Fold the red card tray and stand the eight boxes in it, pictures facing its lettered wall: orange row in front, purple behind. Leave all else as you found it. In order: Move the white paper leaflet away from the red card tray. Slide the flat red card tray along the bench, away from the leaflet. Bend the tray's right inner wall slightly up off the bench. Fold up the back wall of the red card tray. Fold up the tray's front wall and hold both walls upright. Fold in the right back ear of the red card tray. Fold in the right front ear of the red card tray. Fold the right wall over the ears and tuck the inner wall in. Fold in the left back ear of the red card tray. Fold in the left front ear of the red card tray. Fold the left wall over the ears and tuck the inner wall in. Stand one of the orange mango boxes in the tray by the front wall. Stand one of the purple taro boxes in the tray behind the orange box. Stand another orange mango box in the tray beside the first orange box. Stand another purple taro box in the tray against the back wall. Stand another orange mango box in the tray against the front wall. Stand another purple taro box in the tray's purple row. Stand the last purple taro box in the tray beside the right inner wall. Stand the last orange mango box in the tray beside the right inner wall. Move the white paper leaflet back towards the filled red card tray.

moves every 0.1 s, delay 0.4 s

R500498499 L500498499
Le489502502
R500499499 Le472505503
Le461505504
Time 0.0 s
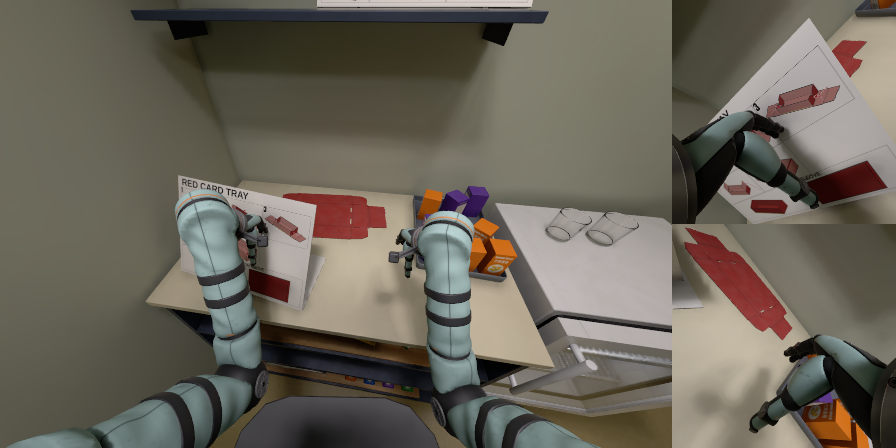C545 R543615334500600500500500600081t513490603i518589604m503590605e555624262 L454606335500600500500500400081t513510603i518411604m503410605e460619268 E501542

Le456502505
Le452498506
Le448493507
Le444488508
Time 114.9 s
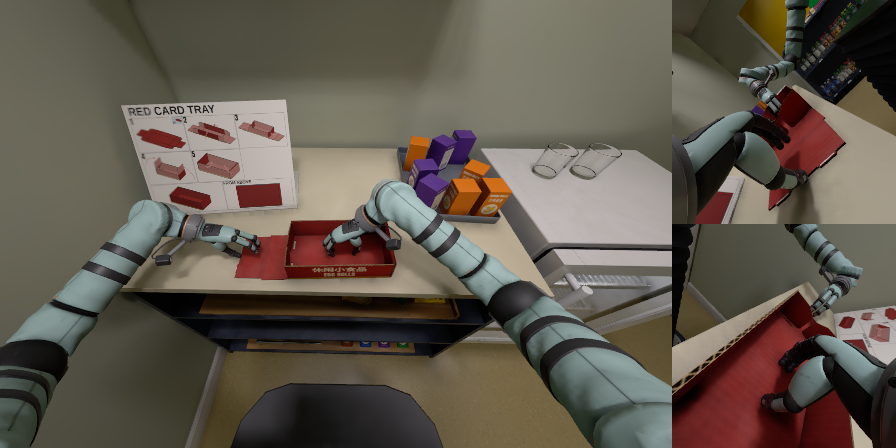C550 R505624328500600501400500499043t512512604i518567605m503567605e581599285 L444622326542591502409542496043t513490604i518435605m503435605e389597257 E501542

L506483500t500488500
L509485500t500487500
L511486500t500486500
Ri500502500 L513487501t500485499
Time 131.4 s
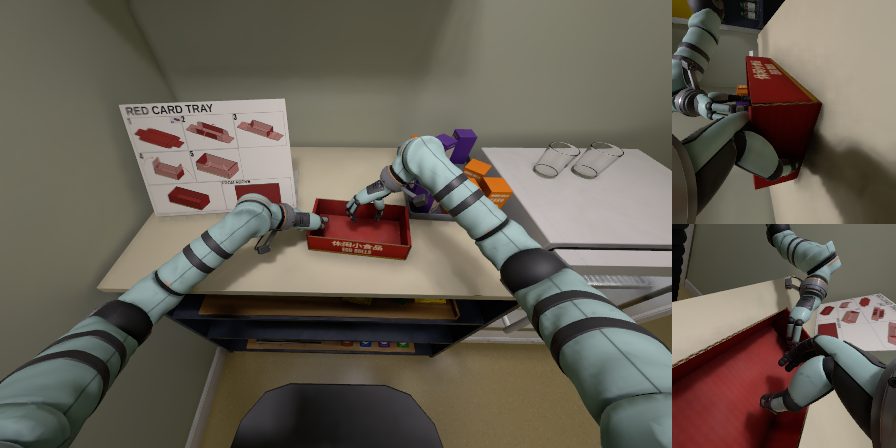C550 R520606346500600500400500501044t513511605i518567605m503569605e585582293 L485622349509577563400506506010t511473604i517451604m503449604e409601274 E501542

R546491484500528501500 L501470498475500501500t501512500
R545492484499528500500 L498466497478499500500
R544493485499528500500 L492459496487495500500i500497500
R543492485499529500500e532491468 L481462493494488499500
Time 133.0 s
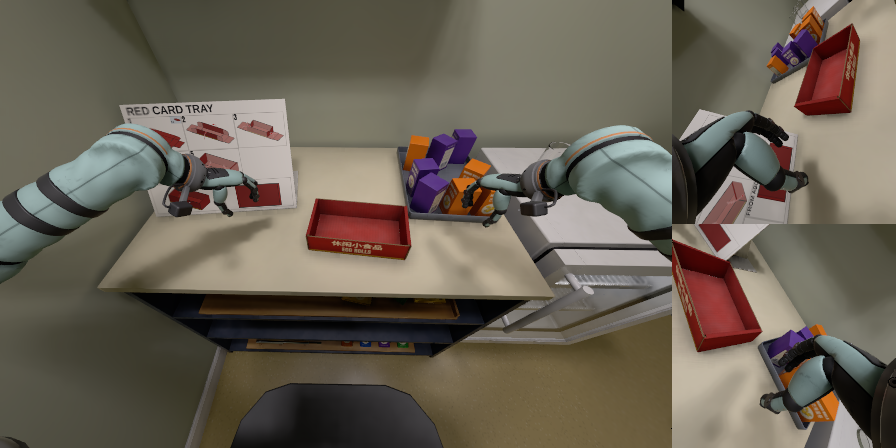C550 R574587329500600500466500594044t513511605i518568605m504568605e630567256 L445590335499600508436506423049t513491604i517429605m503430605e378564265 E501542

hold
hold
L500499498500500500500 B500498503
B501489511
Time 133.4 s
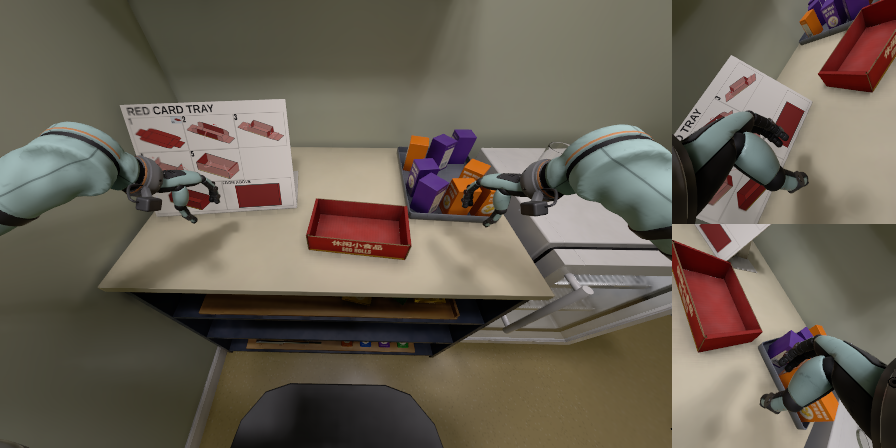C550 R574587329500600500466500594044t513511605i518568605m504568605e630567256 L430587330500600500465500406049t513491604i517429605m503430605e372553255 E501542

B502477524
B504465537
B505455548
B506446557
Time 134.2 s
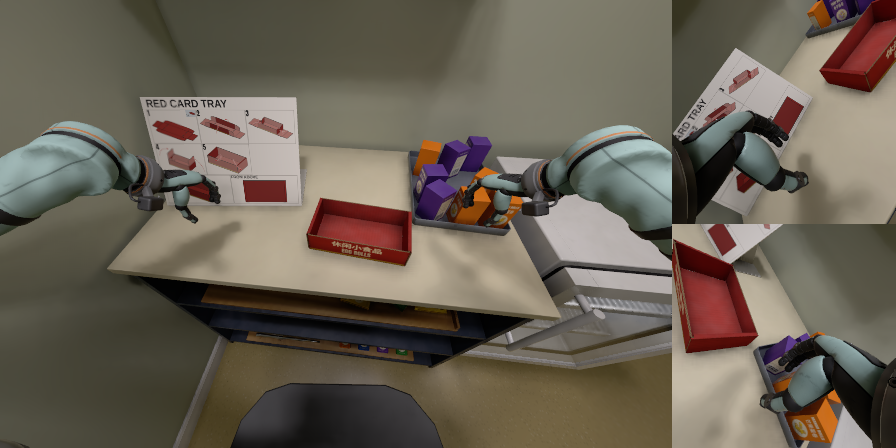C550 R575587329501600500466500594044t513511605i518568605m504568605e633567259 L431587330500600500465500406049t513491604i517429605m503430605e375553252 E501542

B507447556
B505455548
B504465537
B503477525
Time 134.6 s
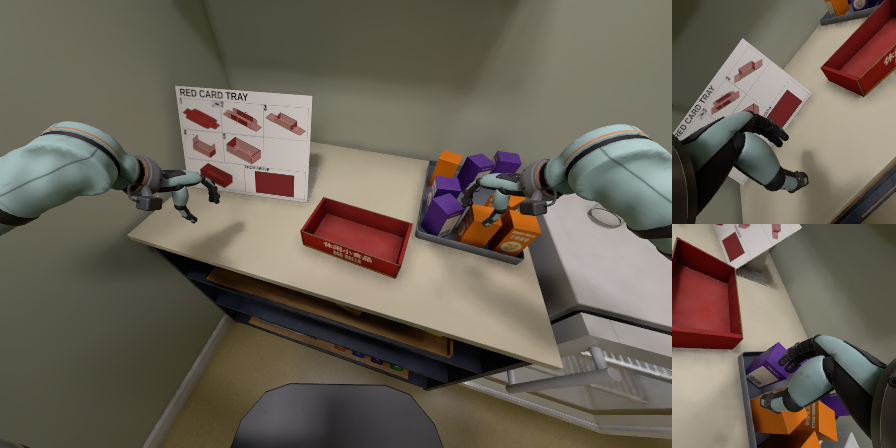C550 R574587330500600500466500594044t513511605i518568605m504568605e632567260 L430587330500600500465500406049t513491604i517429605m503430605e374553252 E501542

B501490512
hold
hold
hold
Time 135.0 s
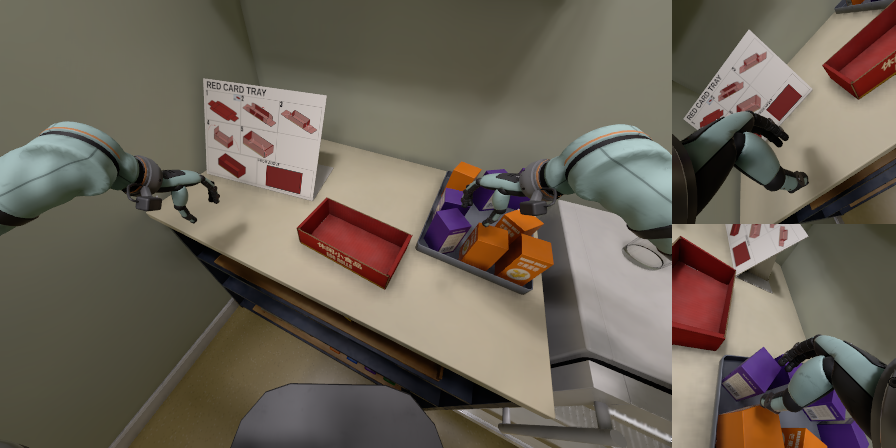C550 R574587329500600500466500594044t513511605i518568605m504568605e628567256 L429587330500600500465500406049t513491604i517429605m503430605e370553254 E501542

hold
hold
hold
hold
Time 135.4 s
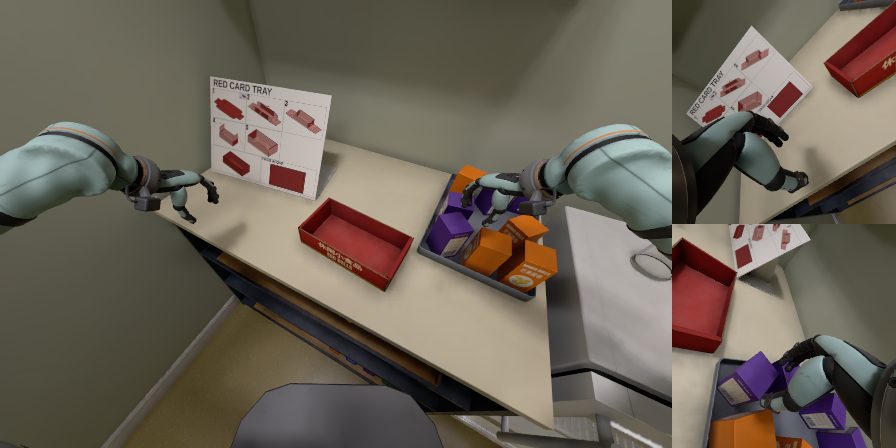C550 R574587329501600500466500594044t513511605i518568605m504568605e630566256 L430587330500600500465500406049t513491604i517429605m503430605e372553254 E501542

hold
hold
E499500
E486501
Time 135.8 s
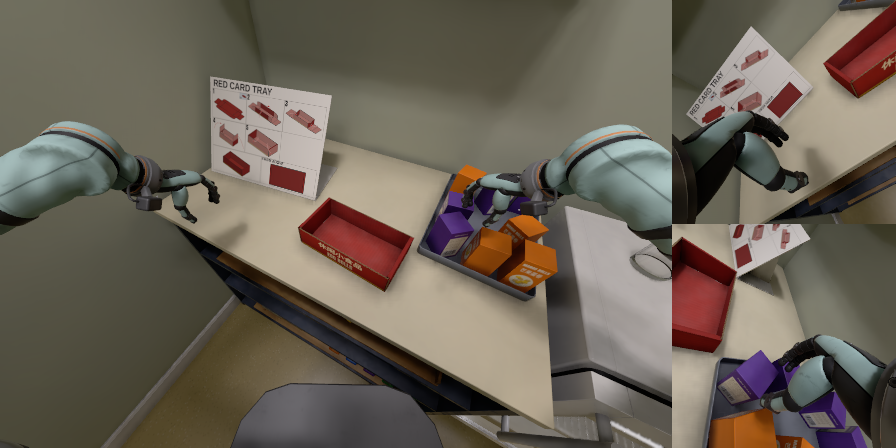C550 R574587329500600500466500594044t513511605i518568605m504568605e630567256 L430587330500600500465500406049t513491604i517429605m503430605e371553254 E501542

E458502
E426503
E404503
E401503
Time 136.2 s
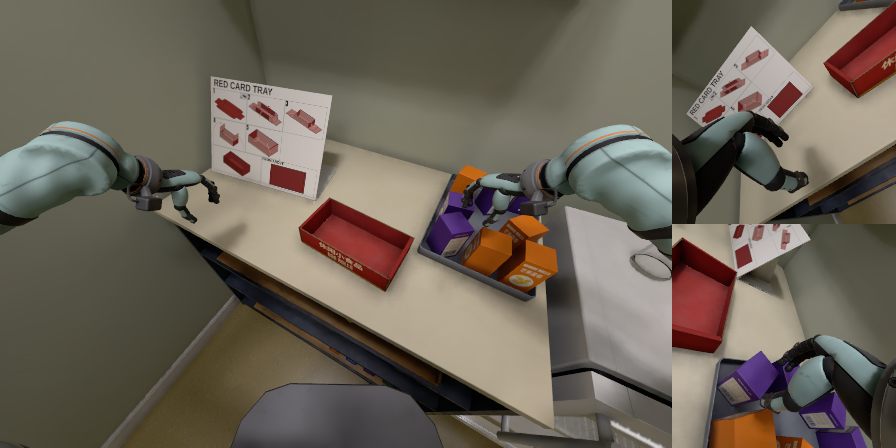C550 R574587329501600500466500594044t513511605i518568605m504568605e630567257 L430587330500600500465500406049t513491604i517429605m503430605e372553254 E501542

E420503
E451502
hold
hold
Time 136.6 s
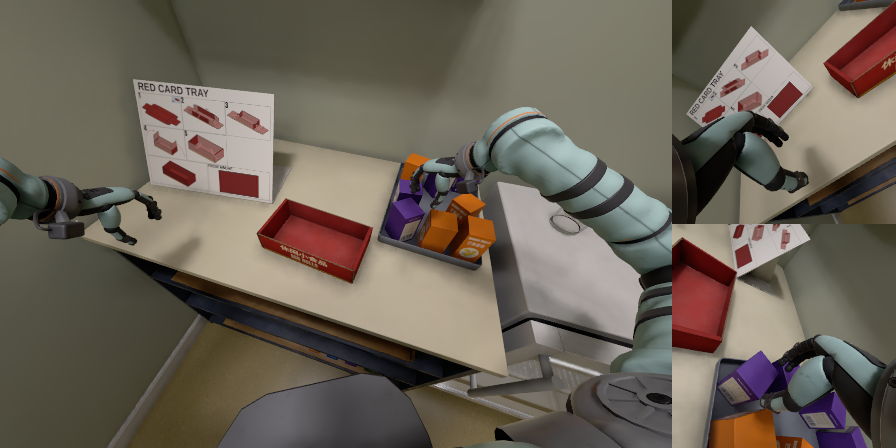C550 R546587344501600500443500582044t513511605i518568605m504568605e618566288 L406587309500600500490500401049t513491604i517429605m503430605e369553221 E486542

hold
hold
hold
hold
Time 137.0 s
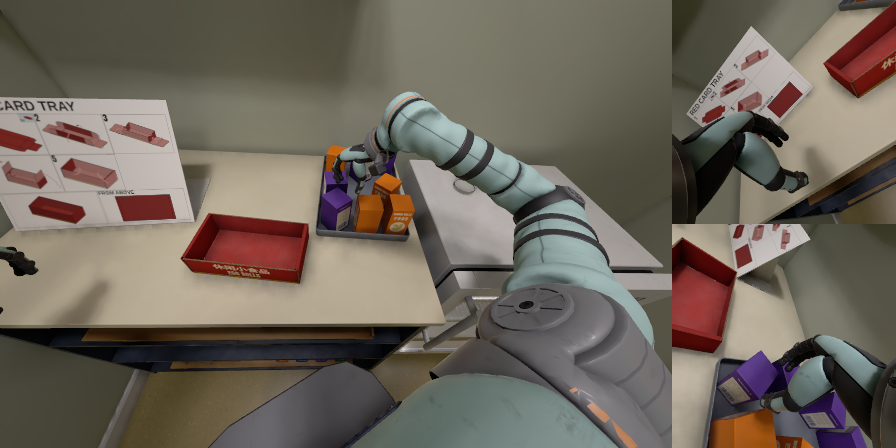C550 R513587352501600500423500564044t513511605i518568605m504568605e598566317 L388587280500600500517500401049t513491604i517429605m503430605e375553185 E470543

R498496519503495498500t500496499i500504500m500504500
R495493540506490496500t500490499i500510500m500510500
R494493548507489496500t500486500i500514500m500513500
R494494548507489496500m500510500
R495495547508489496500e468508514
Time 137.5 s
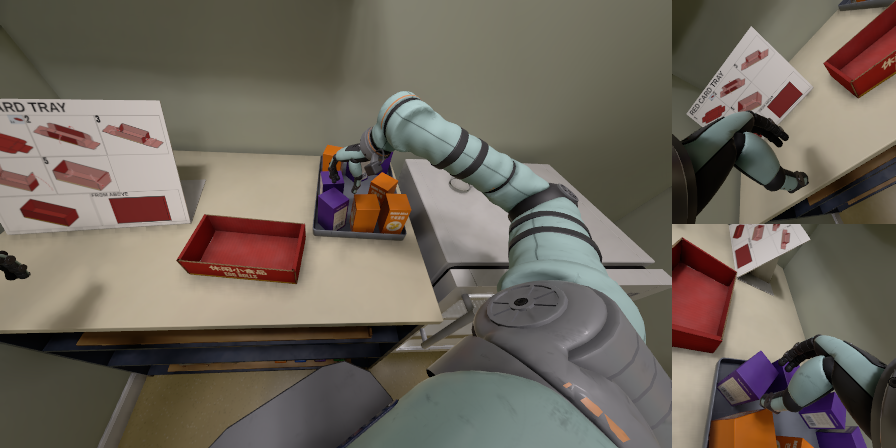C550 R511586356502600502421500561046t513510605i518568605m504569605e595567319 L387587279500600500518500402049t513491604i517429605m503430605e376553184 E470543

R495497546508488496500
R495500547509488497500
R495503547509489497500
R495505547509489497500
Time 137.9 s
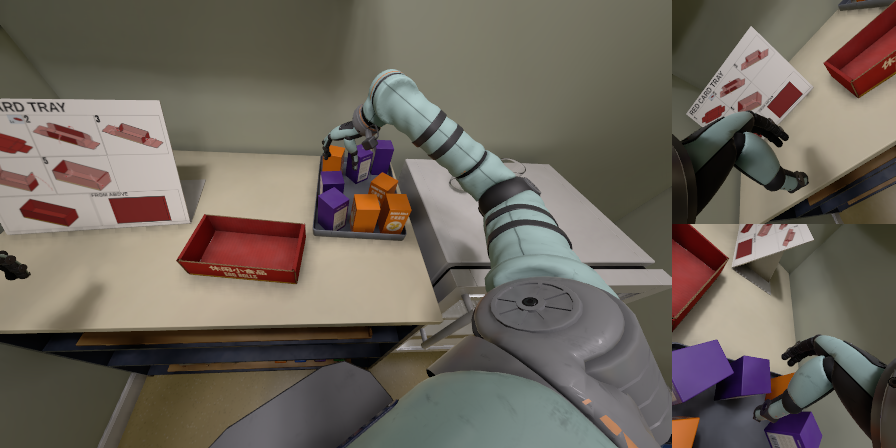C550 R508584377507599512412500547072t513497605i518582605m504581605e583570325 L387587279500600500518500402049t513491604i517429605m503430605e376553184 E470543

R495505544509490497500
R497502526506494498500
R500499507
hold
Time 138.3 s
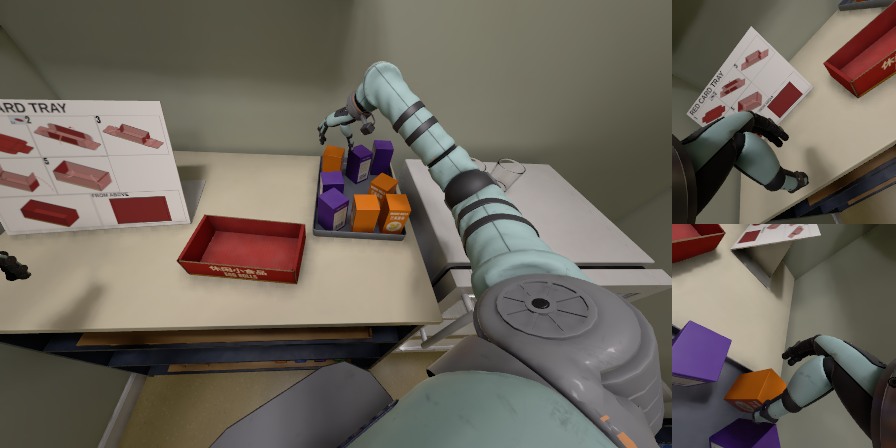C550 R506586396508597523405500532073t513496605i518582605m504582605e572570329 L387587279500600500518500402049t513491604i517429605m503430605e376553184 E470543

R501498499501500500500
hold
hold
R502513501500498500500
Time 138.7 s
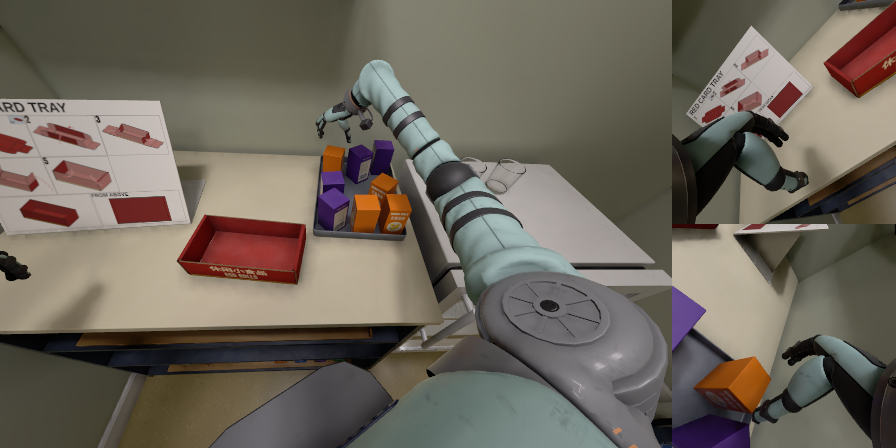C550 R505587405508595529403500525073t513496605i518582605m504582605e562568331 L387587279500600500518500402049t513491604i517429605m503430605e376553184 E470543

R503527502500497500500
R503530501
R502526499
R501515499
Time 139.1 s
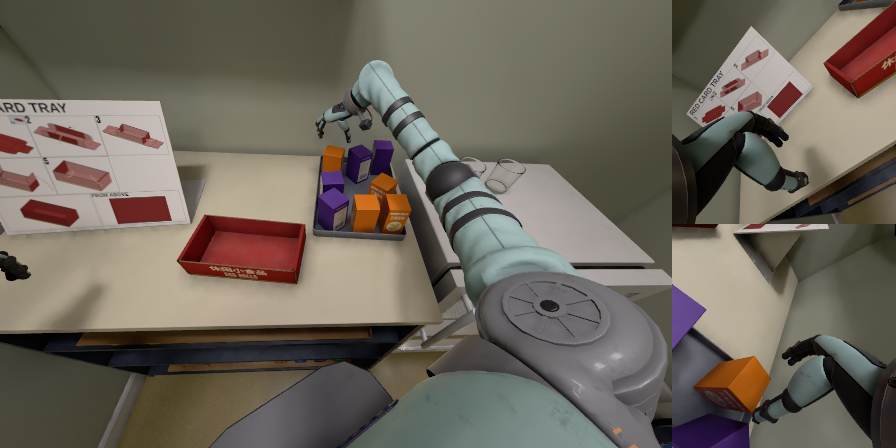C550 R505589406507595530403500524073t513496605i518582605m504582605e562569331 L387587279500600500518500402049t513491604i517429605m503430605e376553184 E470543

hold
hold
hold
hold
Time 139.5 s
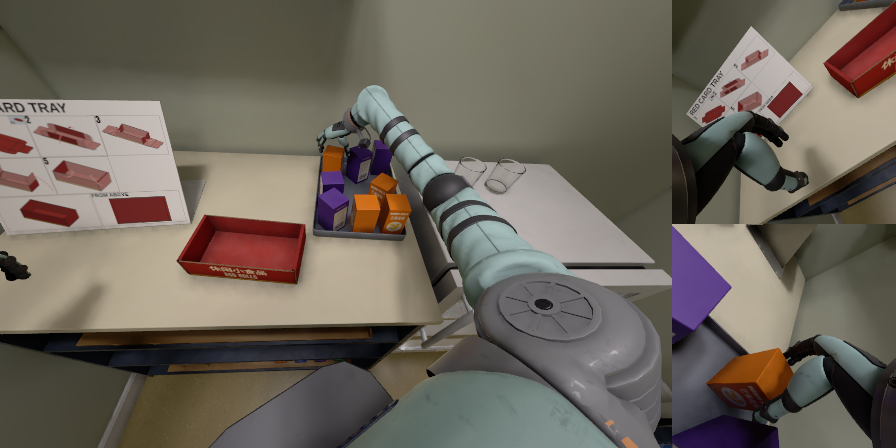C550 R505601407507595530403500522073t513496605i518582605m504582605e562574330 L387587279500600500518500402049t513491604i517429605m503430605e376553184 E470543

Rt500502500i500497500m500497500
Rt500504500i500495500m500495500
Ri500495500m500495500
Rt500503500i500495500m500495500
Rt500504500i500495500m500495500
Ri500495500m500495500
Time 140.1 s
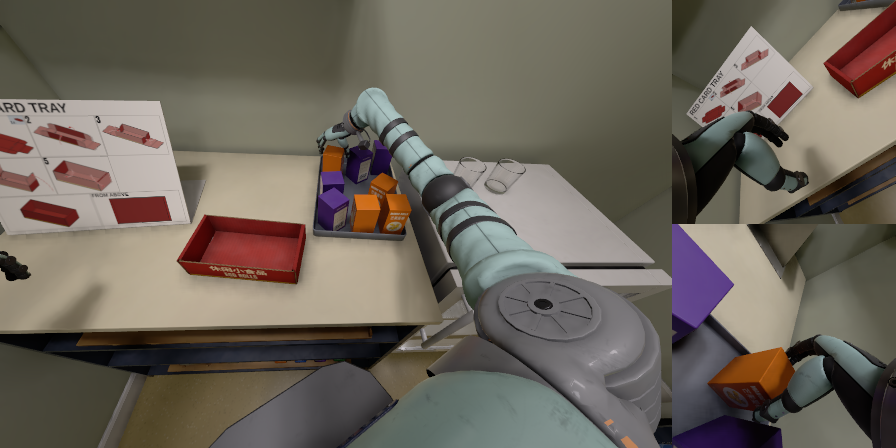C550 R505601407507595530403500522070t513497605i518580605m504580605e562574330 L387587279500600500518500402049t513491604i517429605m503430605e376553184 E470543

Rt500503500i500495500m500495500
Rt500499500i500499500m500500501
Rt500504500i500498500m500499500
Rt500509500i500495500
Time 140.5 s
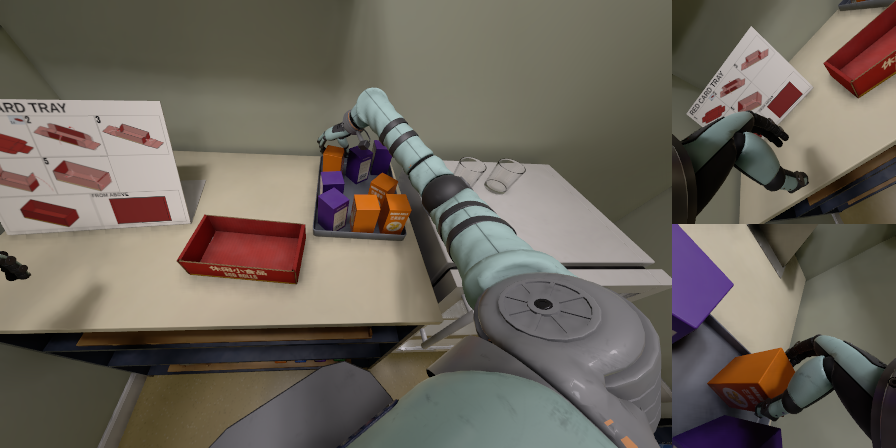C550 R505601407507595530403500522059t513502605i518574605m504574605e562574330 L387587279500600500518500402049t513491604i517429605m503430605e376553184 E470543

R501495498m500498499
R500476499t500508500i500494500m500496499
R500454499i500493500m500495500
R500444498m500496500
R499444496t500508500
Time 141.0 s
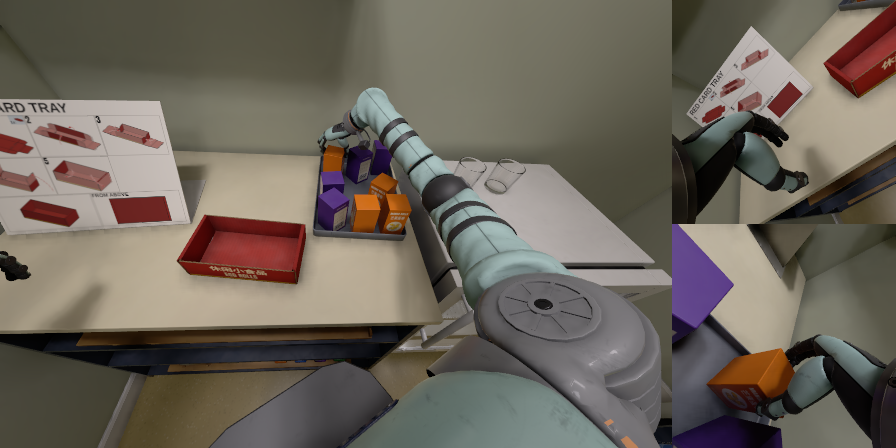C550 R505601407507595530403500522057t513503605i518572605m504573605e562574330 L387587279500600500518500402049t513491604i517429605m503430605e376553184 E470543

R493449490500504500500
R486457481500508500500
R477473470500513500500
R470488462500517500500
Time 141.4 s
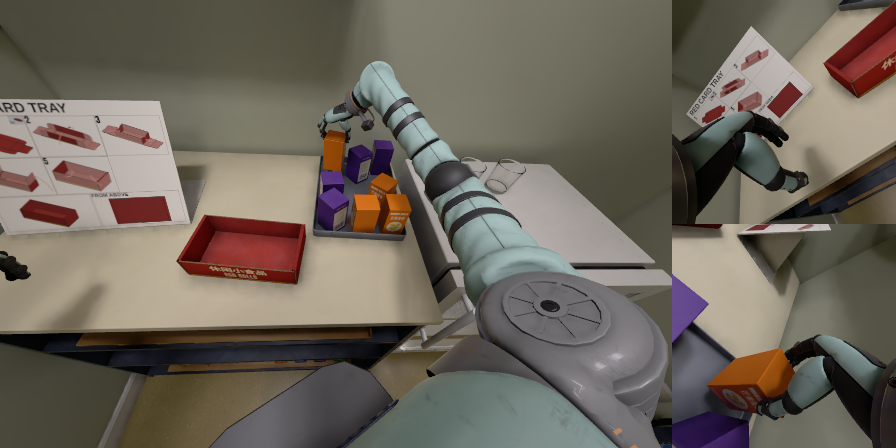C550 R505585407507595530403500522056t513503605i518571605m504572605e561566332 L387587279500600500518500402049t513491604i517429605m503430605e376553184 E470543

R467496458500519501500
R466499458500519501500
R467500458500519501500
R467499458499519500500
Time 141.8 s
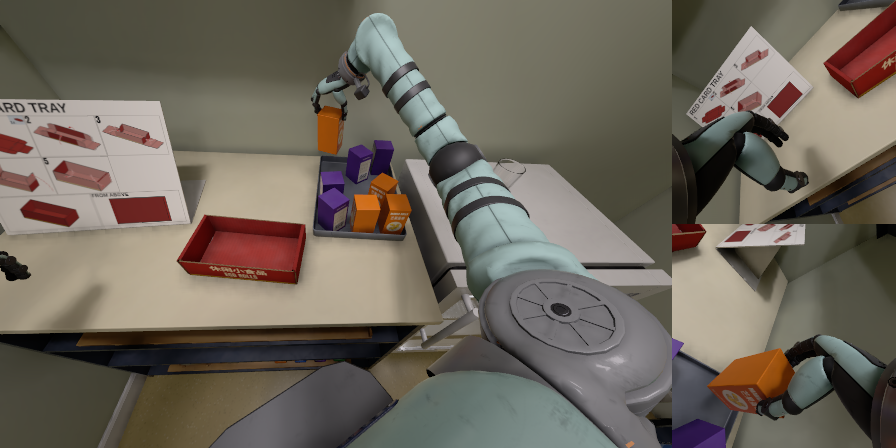C550 R497567397512595529407501537056t513503605i518571605m504572605e561560333 L387587279500600500518500402049t513491604i517429605m503430605e376553184 E470543

R466499458499519500500e467493502
R466499458500520501500
R467499458500520501500
R468498458499519501500
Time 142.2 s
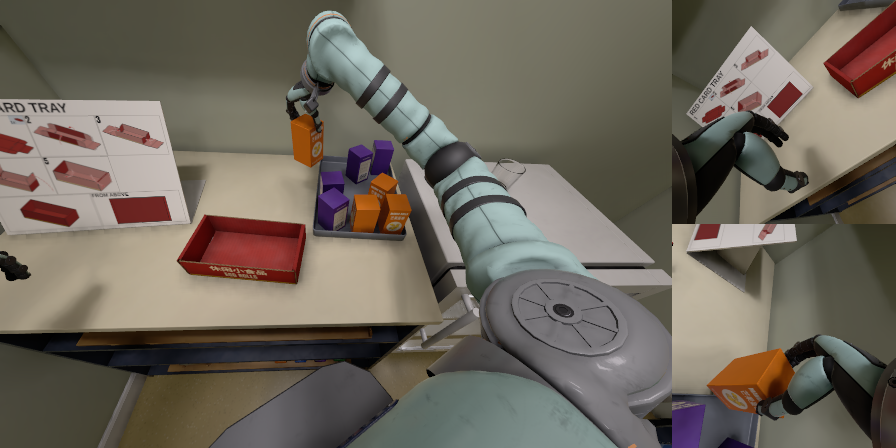C550 R485567381519595526420500559056t513503605i518571605m504572605e557559334 L387587279500600500518500402049t513491604i517429605m503430605e376553184 E470543

R468499458499519501500
R467499458499519501500
R467499458500519501500e456459483
R468498459500520501500e455457476
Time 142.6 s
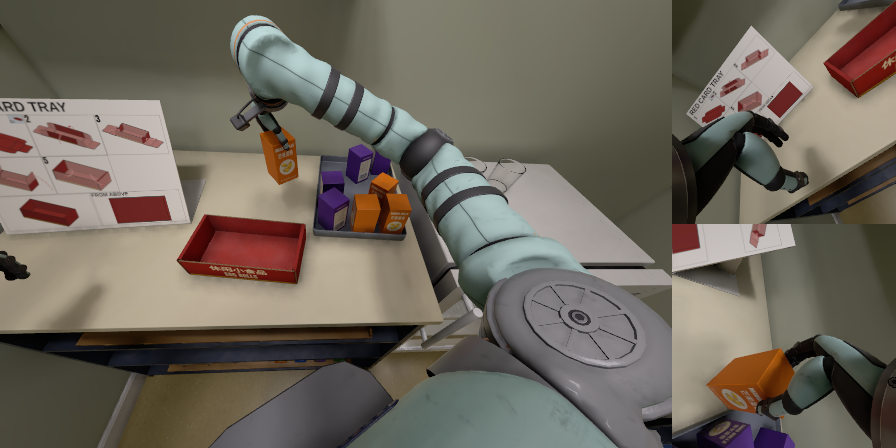C550 R470568362525595519440500580056t513503605i518571605m504572605e543553334 L387587279500600500518500402049t513491604i517429605m503430605e376553184 E470543

R469498459500520501500e453459468
R469498459500519500500e453465461
R469498459500519501500e452473455 Le500502503
R471499462500517501500e456482452
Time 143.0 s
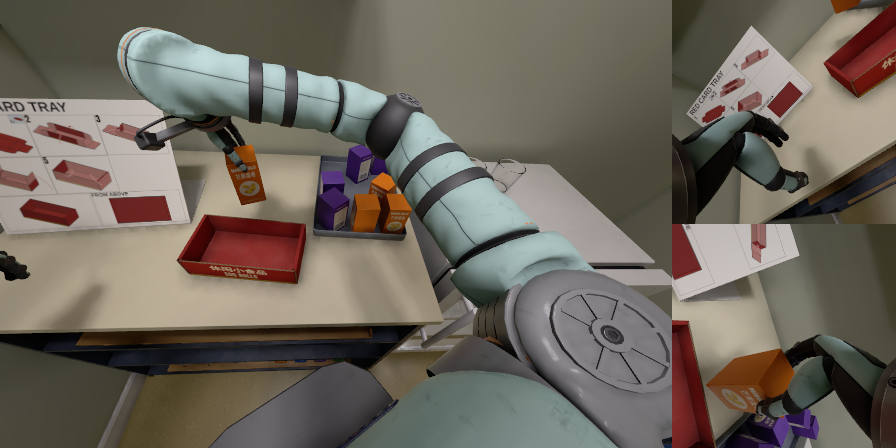C550 R454568341530595510470500595056t513503605i518571605m504572605e519533325 L387587279500600500518500402049t513491604i517429605m503430605e376553184 E470543

R483498477500510501500
R496498492
hold
hold
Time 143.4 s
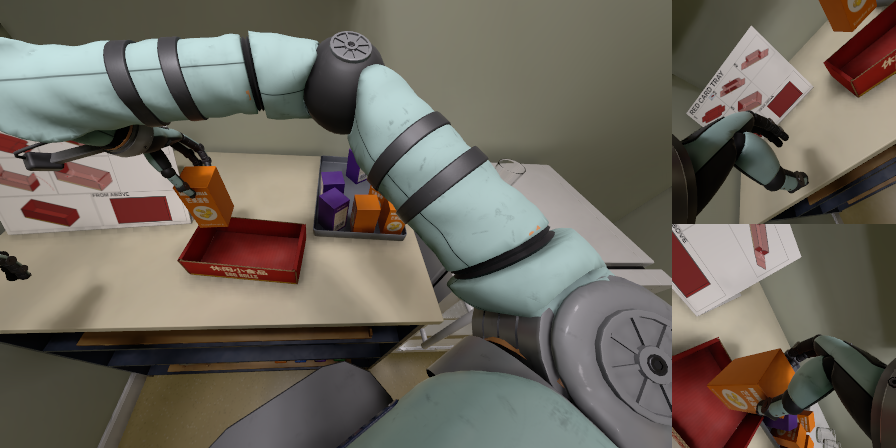C550 R441569325531595502496500600056t513503605i518571605m504572605e503522311 L387588279500600500518500402049t513491604i517429605m503430605e376553184 E470543

hold
hold
R501498498
hold
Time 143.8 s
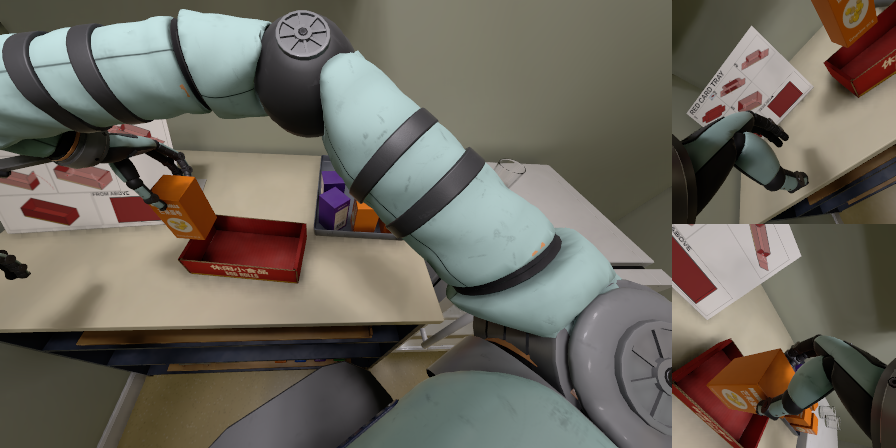C550 R437568319531595499505500600056t513503605i518571605m504572605e498519303 L388587279500600500518500402049t513491604i517429605m503430605e377553184 E470543

hold
R503498500500501500500
hold
hold
